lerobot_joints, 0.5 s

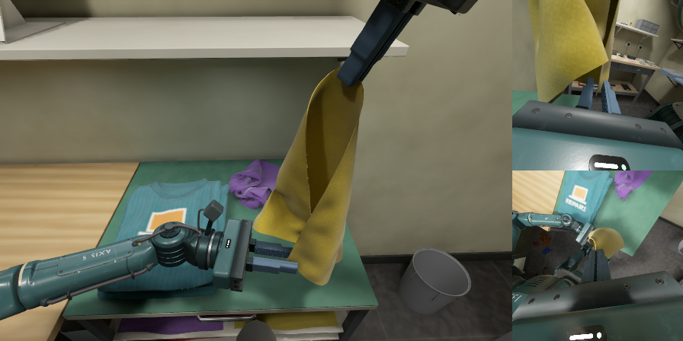R joints 119 41 -74 105 -60 95 34, 379 -101 1307, 16 33 -93, 66 -74 -15, 2. L joints 45 39 -77 106 -31 33 -98, 343 -58 1004, -13 -99 -3, -99 13 0, 16. Torso joints 457. Base. Head 0 40. Camera 114 0 1394, 77 0 -64, 0 -100 0
{"right_j1.pos": 119.3, "right_j2.pos": 41.5, "right_j3.pos": -73.6, "right_j4.pos": 104.7, "right_j5.pos": -60.0, "right_j6.pos": 95.3, "right_j7.pos": 33.5, "right_grip.pos": 2, "left_j1.pos": 44.7, "left_j2.pos": 39.3, "left_j3.pos": -76.6, "left_j4.pos": 106.4, "left_j5.pos": -31.4, "left_j6.pos": 32.8, "left_j7.pos": -98.4, "left_grip.pos": 14, "t1.pos": 456.8, "forward.pos": 0.0, "left.pos": 0.0, "turn_left.pos": 0.0, "pan.pos": 0.0, "tilt.pos": 40.0}

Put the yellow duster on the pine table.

{"right_j1.pos": 119.3, "right_j2.pos": 41.5, "right_j3.pos": -73.6, "right_j4.pos": 104.6, "right_j5.pos": -59.9, "right_j6.pos": 95.3, "right_j7.pos": 33.5, "right_grip.pos": 0, "left_j1.pos": 44.6, "left_j2.pos": 39.4, "left_j3.pos": -76.6, "left_j4.pos": 106.4, "left_j5.pos": -31.4, "left_j6.pos": 32.8, "left_j7.pos": -98.4, "left_grip.pos": 5, "t1.pos": 456.8, "forward.pos": 0.0, "left.pos": 0.1, "turn_left.pos": 0.0, "pan.pos": 0.0, "tilt.pos": 39.9}
